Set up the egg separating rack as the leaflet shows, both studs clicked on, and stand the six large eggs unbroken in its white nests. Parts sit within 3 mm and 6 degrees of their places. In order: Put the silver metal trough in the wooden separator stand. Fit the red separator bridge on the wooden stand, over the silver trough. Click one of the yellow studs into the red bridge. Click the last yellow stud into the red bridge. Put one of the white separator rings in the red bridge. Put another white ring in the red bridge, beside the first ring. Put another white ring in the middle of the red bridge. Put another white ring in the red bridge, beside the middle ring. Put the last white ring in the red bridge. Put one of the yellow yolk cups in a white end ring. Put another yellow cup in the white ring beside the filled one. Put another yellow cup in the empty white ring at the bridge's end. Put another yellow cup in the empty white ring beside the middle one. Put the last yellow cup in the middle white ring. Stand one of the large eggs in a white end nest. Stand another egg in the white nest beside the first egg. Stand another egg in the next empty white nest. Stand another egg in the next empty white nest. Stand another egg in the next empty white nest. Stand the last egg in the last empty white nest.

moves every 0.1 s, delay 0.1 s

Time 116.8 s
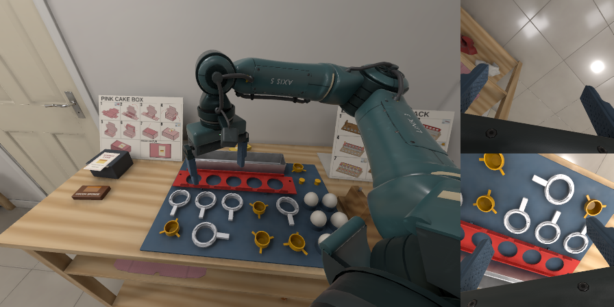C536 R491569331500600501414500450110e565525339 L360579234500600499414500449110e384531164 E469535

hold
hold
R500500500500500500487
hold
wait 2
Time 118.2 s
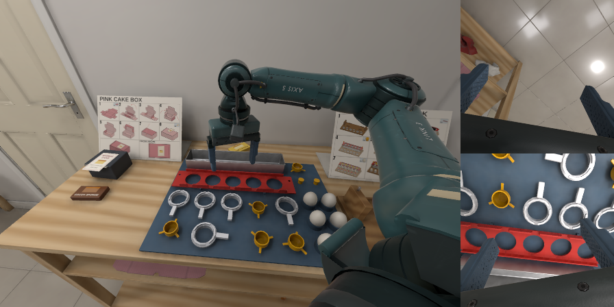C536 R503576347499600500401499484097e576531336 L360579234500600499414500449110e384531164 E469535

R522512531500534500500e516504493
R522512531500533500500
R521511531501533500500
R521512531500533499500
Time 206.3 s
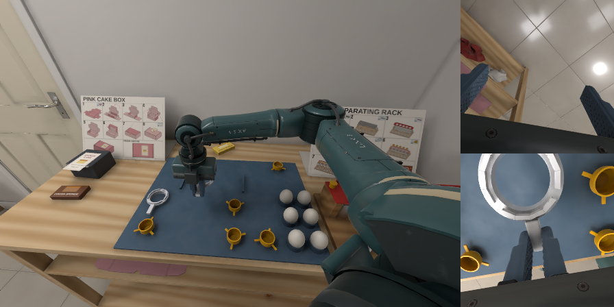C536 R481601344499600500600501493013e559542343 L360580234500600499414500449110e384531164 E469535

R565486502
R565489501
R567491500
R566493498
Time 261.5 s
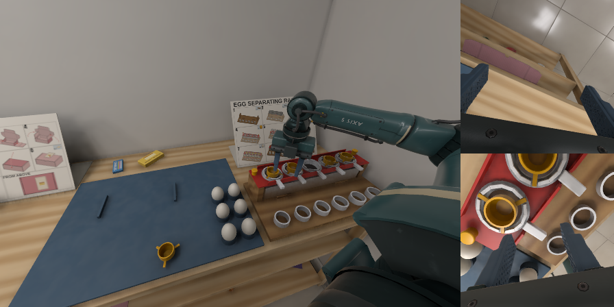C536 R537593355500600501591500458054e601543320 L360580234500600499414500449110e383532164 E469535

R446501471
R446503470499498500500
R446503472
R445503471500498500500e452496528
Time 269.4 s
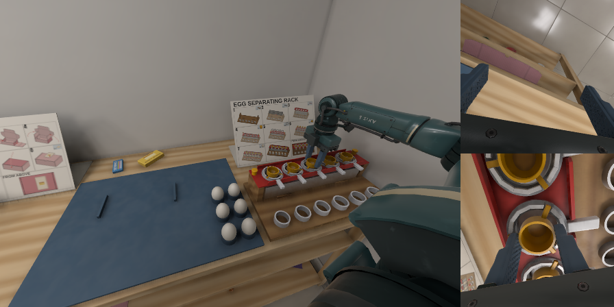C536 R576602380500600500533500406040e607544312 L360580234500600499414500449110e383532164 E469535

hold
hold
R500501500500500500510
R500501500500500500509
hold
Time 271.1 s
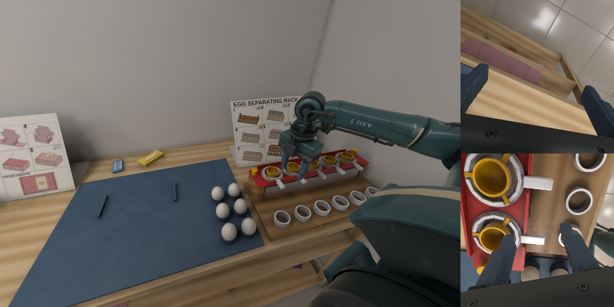C536 R542593352500600500563500423053e605544315 L360580234500600499414500449110e383532164 E469535

R450507458500482500500e476498527
R453513460499484501500e471500528
R456518463499488501500
R467520472499493500500
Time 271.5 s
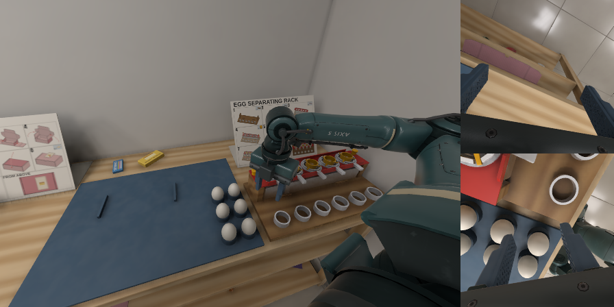C536 R520598334500600501581500441053e593544327 L360580234500600499414500449110e383532164 E469535

R481519484
R492515493500499501500
hold
hold
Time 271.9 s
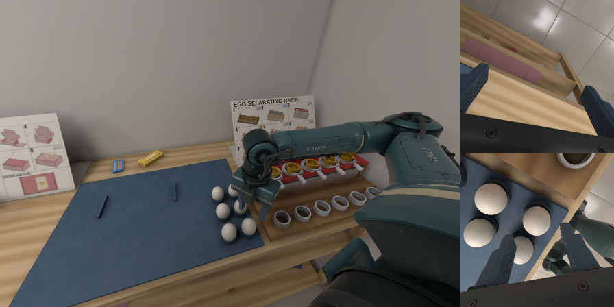C536 R513605328500600501584500445053e587546331 L360580234500600499414500449110e383532164 E469535

R500500501
hold
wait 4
R501500500
R500502500
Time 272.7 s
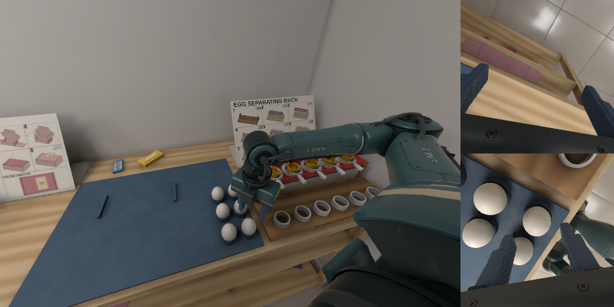C536 R513605328500600501584500445053e588546331 L360580234500600499414500449110e383532164 E469535

R498509498
R496518497
R497526497
R498531498
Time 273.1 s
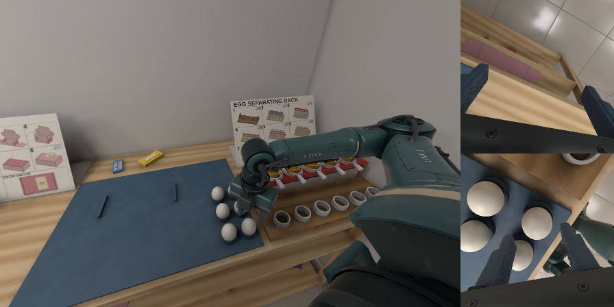C536 R512613327500600500584500445053e586549332 L360580234500600499414500449110e383532164 E469535

R499526499
R500518500
R500509500
R501505500
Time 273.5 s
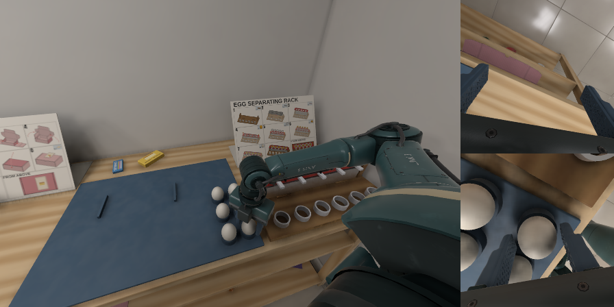C536 R512621327500600500584500445053e585552332 L360580234500600499414500449110e383532164 E469535

hold
R500500500
R500500500500500500497
hold
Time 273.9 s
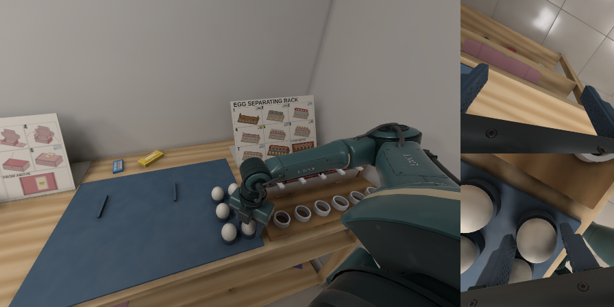C536 R512622327500600501584500445050e585552332 L360580234500600499414500449110e383532164 E469535

R500500500500500500497
hold
R500500500500500500497
hold
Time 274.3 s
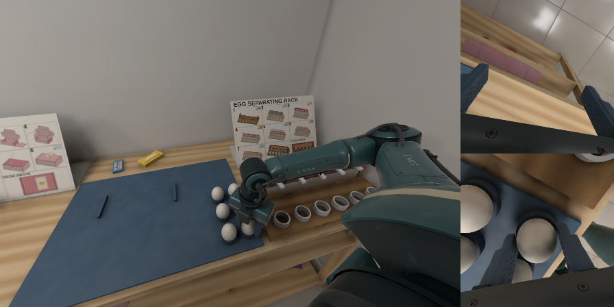C536 R512622327500600501584501445043e585552332 L360580234500600499414500449110e383532164 E469535

R500500500500500500497
hold
R500500500499500500497
hold
R500500500500500500497
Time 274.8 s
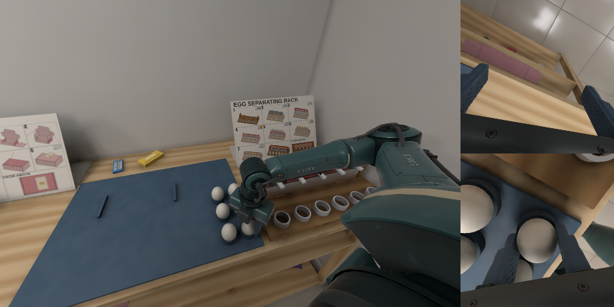C536 R512622327500600500584500445042e585552332 L360580234500600499414500449110e383532164 E469535

R500500500500500500497
hold
R500500500500500500497
hold
R500498500
R500490500
R502480501
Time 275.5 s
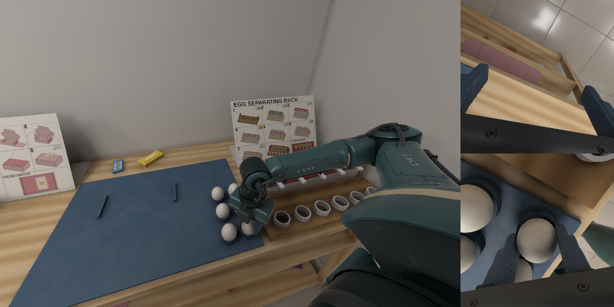C536 R512619327500600500584500445042e585552332 L360580234500600499414500449110e383532163 E469535

R513471505
R526466510500499500500
R542470517500495500500
R554478522500491500500
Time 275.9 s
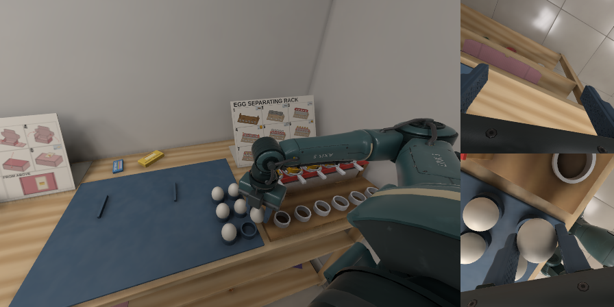C536 R523607332500600500586500448042e598546323 L360580234500600499414500449110e384532164 E469535

R560486523500489500500
R561492522500487500500
R562495522500485500500e528498454
R563496521500485499500e521501457 Le500499500
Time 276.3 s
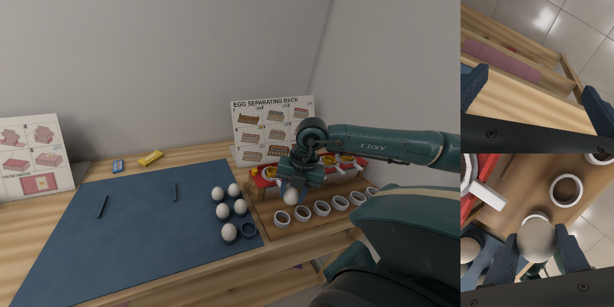C536 R550602341499600500594501466042e614543301 L360580234500600499414500449110e383532164 E469535

R563498520501485499500e516502462
R563499519501485500500
R564501518500485499500
R564501517500485499500
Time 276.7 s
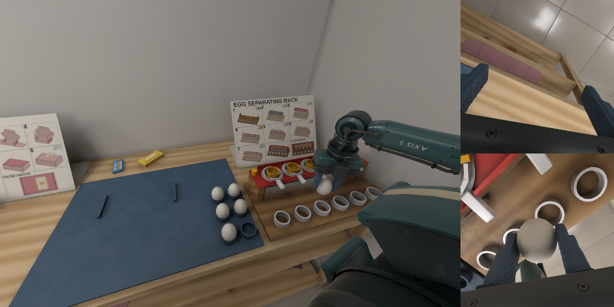C536 R582602350500600500600500490042e619544287 L360580234500600499414500449110e383532164 E469535

R564502517500485500500e504500486
R564503516501485500500e502502492
R565505515501486499500e501501498
R563508514501487499500e500500504
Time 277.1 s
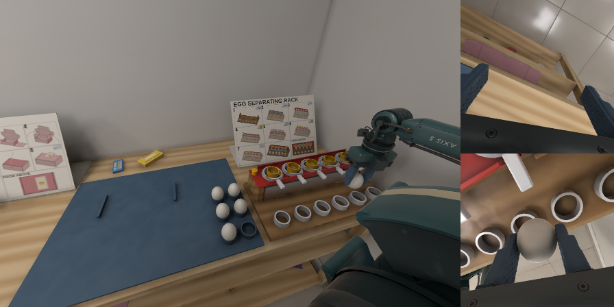C536 R608603356499600500600501509042e620544282 L360580234500600499414500449110e383532164 E469535

R558513513501489499500e499500509
R550516510500493499500e498501512
R534518507e498502511
R516517505e498501508
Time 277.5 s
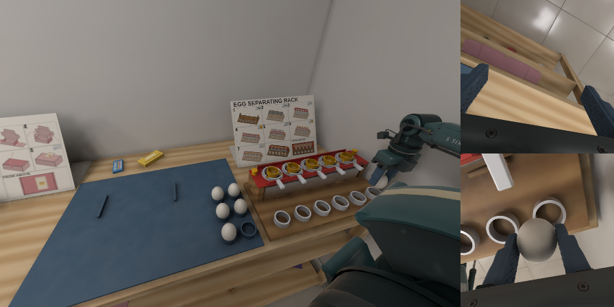C536 R629609360499600500598501520042e619544286 L360580234500600499414500449110e383532164 E469535

R505511503e499500504
Re500500500
hold
hold
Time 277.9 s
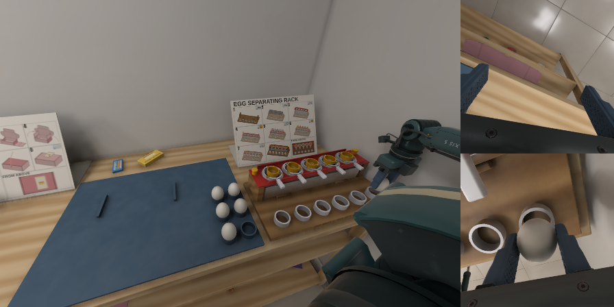C536 R631612360500600500598500520042e619544288 L360579234500600499414500449110e383532164 E469535

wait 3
R500501500
R499506500
R499511500
R500511500
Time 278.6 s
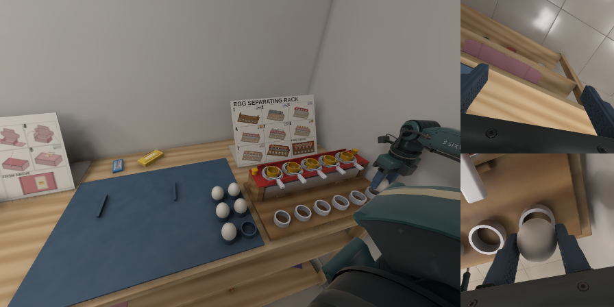C536 R631614360500600500598500520042e619544288 L360579234500600499414500449110e383532164 E469535

R500509501
R500508500
R500507500
R500504500
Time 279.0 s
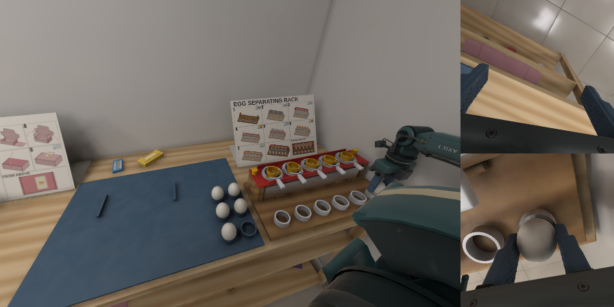C536 R631618360500600500598500520042e619544289 L360579234500600499414500449110e383532164 E469535

hold
R500501501
hold
R500501501501500500510
hold
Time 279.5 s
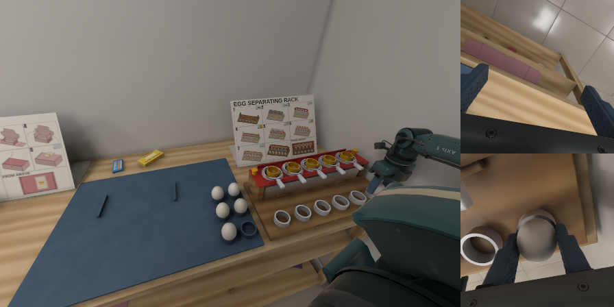C536 R631619360500600500598500520043e619544289 L360579234500600499414500449110e383532164 E469535

R500500500
hold
R500499500
R500494500
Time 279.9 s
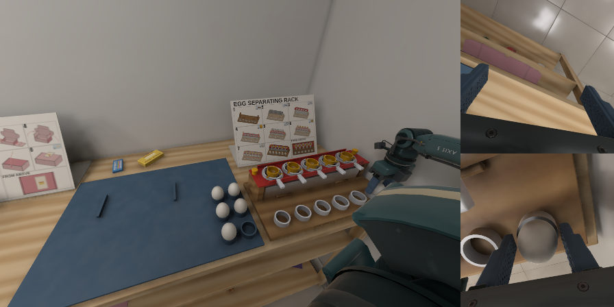C536 R631619361500600500598500520052e619544289 L360579234500600499414500449110e383532164 E469535

R500487500
R500479499
R497472500e503500494
R481466498e502501492
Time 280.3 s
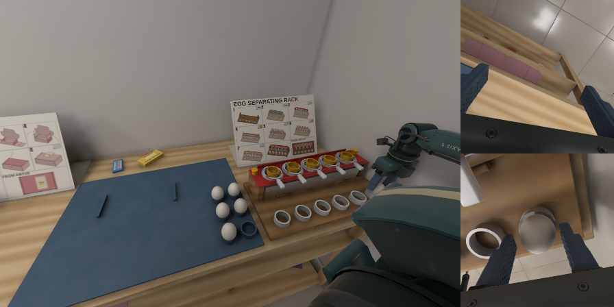C536 R631612360500600501598500520052e619544287 L360579234500600499414500449110e383532164 E469535

R464462496499501500500e503500491
R450470494499506500500
R441481492499510500500
R436489491499512500500
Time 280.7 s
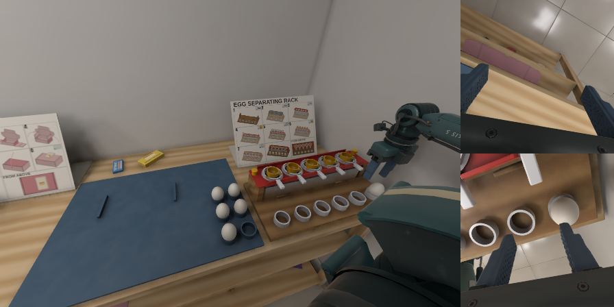C536 R613598359500600500599500514052e620543284 L360580234500600499414500449110e383532164 E469535

R434493492500514501500e499501509
R433496492500514501500e496503515
R434498492499514501500
R434499492499514501500
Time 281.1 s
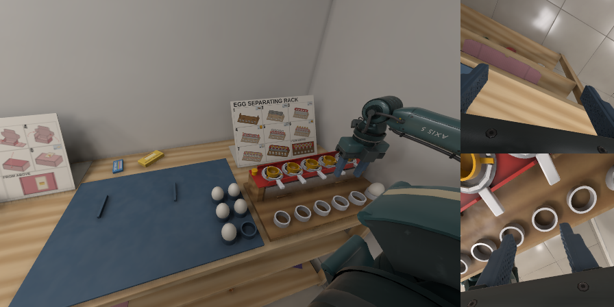C536 R584595355500600501600500494052e618544290 L360580234500600499414500449110e383532164 E469535

R434500491499514500500
R434501491500514500500
R436502492500514501500
R435503492499515501500
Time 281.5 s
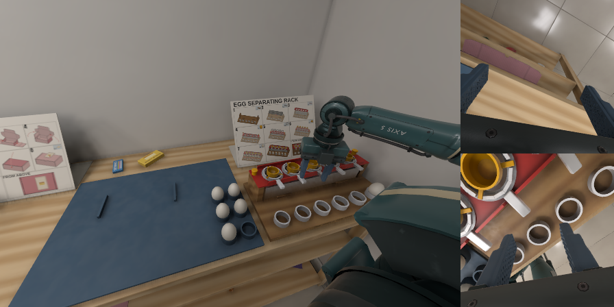C536 R556595352501600501596499473052e611543306 L360580234500600499414500449110e383532164 E469535

R435504492499515501500
R436506492500514500500e463501545
R437508492500513500500e458500543
R442512493500510501500e456501537
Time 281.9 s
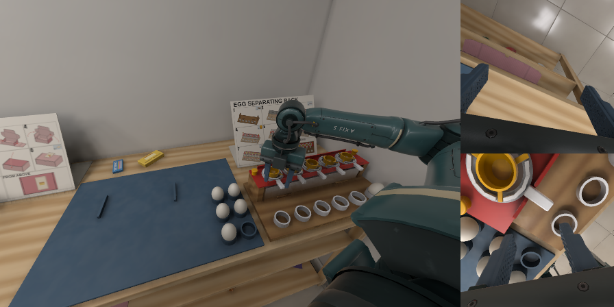C536 R527597348501600500588500453052e595545326 L360580234500600499414500449110e383532164 E469535

R450516494500507501500
R466517496
R483516498
R494510499
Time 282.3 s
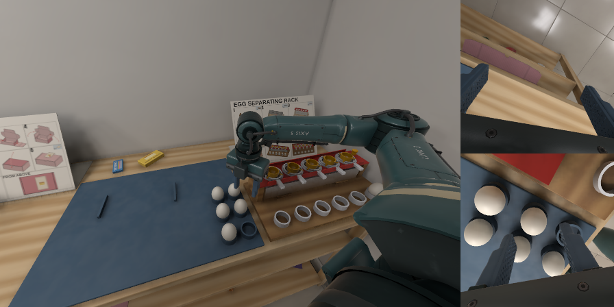C536 R508604346500600500584500445052e582546335 L360580234500600499414500449110e384532164 E469535

R499504500500500500500
hold
hold
hold
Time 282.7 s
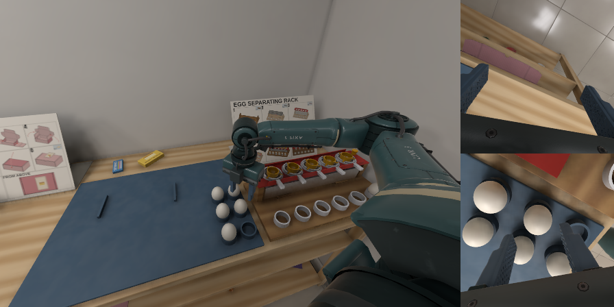C536 R507605346500600500584500445052e581547335 L360580234500600499414500449110e383532164 E469535

R500501499
R499509498
R499518498
R499526498
R499530499
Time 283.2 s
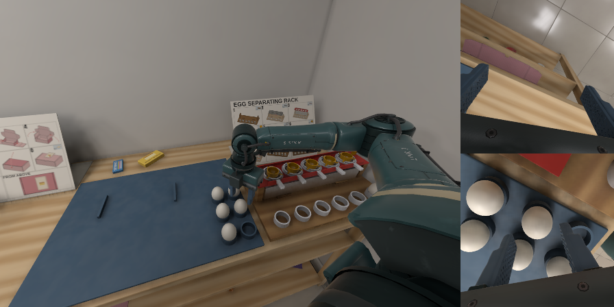C536 R507615345500600500584500445052e580549335 L360580234500600499414500449110e383532164 E469535

R500525500
R500517500
R500509500
R500504500
